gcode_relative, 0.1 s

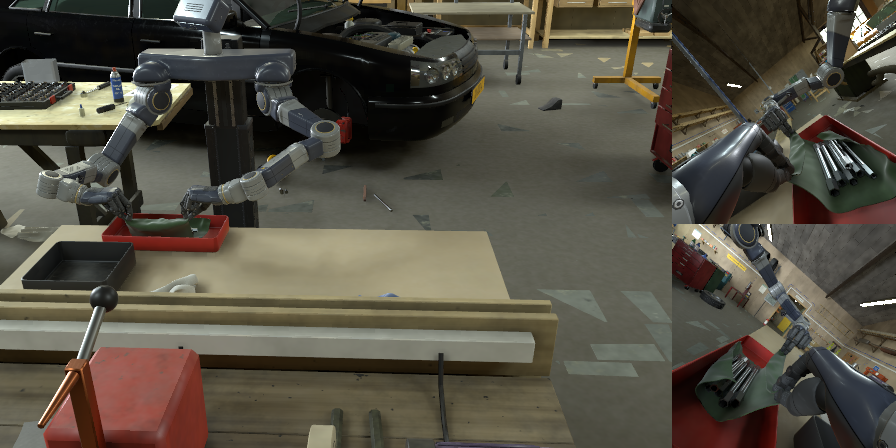R 498 -196 921, -3 54 -84, -4 84 54, 0, tips 15 43 124, 23 49 125, 7 51 126, -10 43 56, -22 42 51. L 499 -5 932, -4 -57 -82, 4 82 -57, 0, tips 10 -40 125, 20 -43 123, 6 -49 126, -10 -43 56, -22 -42 51. Base. Camera 2276 541 1744, -90 -5 -43, -5 100 -1

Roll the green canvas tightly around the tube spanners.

T1 G91 G1 X3.4 Y-0.1 Z-1.6 A0.4 B0.9 C-0.4 S0.0
T2 G91 G1 X4.1 Y0.3 Z-3.4 A0.1 B0.6 C0.2 S0.2
